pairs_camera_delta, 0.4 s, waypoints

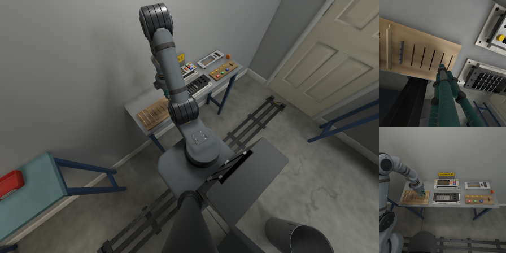R -148 -206 902, 0 42 91, -19 -89 41, 19. Base. Camera 799, 0 -42 -91

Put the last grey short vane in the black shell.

position x=-100 y=+76 z=-26 rotation rx=+0.0 ry=+0.2 rz=+0.5
